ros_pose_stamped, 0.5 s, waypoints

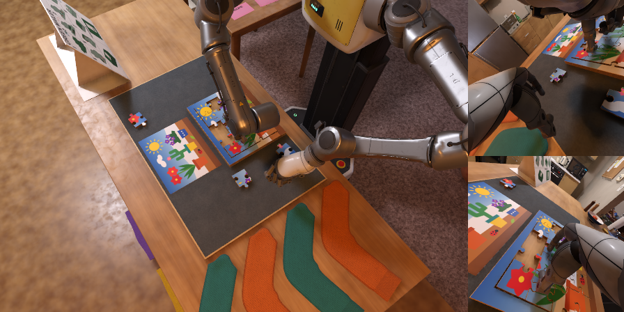R 510 49 879, 7 -2 -100, -2 -100 2, 31, tips 14 19 122, 16 83 124, 7 48 74, -11 45 66. L 491 298 921, 0 0 -100, -92 39 0, 30, tips 15 -19 122, 16 -83 124, 7 -47 80, -11 -43 71. Base. Camera 883 606 1896, -27 -41 -87, -83 56 0
right_pose: {position: {x: 0.5101, y: 0.0494, z: 0.8794}, orientation: {x: 0.999, y: -0.011, z: 0.035, w: 0.012}}
right_gripper: {position: 0.0306}
right_thumb: {thumb_x: 0.0144, thumb_y: 0.0188, thumb_z: 0.1225}
right_index: {index_x: 0.0162, index_y: 0.0830, index_z: 0.1239}
right_middle: {middle_x: 0.0069, middle_y: 0.0481, middle_z: 0.0740}
right_ring: {ring_x: -0.0106, ring_y: 0.0448, ring_z: 0.0661}
left_pose: {position: {x: 0.4910, y: 0.2983, z: 0.9207}, orientation: {x: 0.554, y: -0.832, z: 0.001, w: 0.001}}
left_gripper: {position: 0.0295}
left_thumb: {thumb_x: 0.0145, thumb_y: -0.0190, thumb_z: 0.1220}
left_index: {index_x: 0.0163, index_y: -0.0825, index_z: 0.1235}
left_middle: {middle_x: 0.0070, middle_y: -0.0469, middle_z: 0.0800}
left_ring: {ring_x: -0.0109, ring_y: -0.0432, ring_z: 0.0710}
base: {forward: 0.0000, left: 0.0000, turn_left: 0.000}

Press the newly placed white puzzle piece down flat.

right_pose: {position: {x: 0.5017, y: 0.0697, z: 0.8835}, orientation: {x: 1.000, y: -0.019, z: -0.001, w: 0.003}}
right_gripper: {position: 0.0307}
right_thumb: {thumb_x: 0.0148, thumb_y: 0.0186, thumb_z: 0.1223}
right_index: {index_x: 0.0161, index_y: 0.0833, index_z: 0.1239}
right_middle: {middle_x: 0.0069, middle_y: 0.0471, middle_z: 0.0799}
right_ring: {ring_x: -0.0106, ring_y: 0.0438, ring_z: 0.0711}
left_pose: {position: {x: 0.4911, y: 0.2983, z: 0.9207}, orientation: {x: 0.555, y: -0.832, z: 0.001, w: 0.001}}
left_thumb: {thumb_x: 0.0143, thumb_y: -0.0191, thumb_z: 0.1220}
left_index: {index_x: 0.0162, index_y: -0.0825, index_z: 0.1236}
left_middle: {middle_x: 0.0071, middle_y: -0.0469, middle_z: 0.0801}
left_ring: {ring_x: -0.0110, ring_y: -0.0437, ring_z: 0.0703}
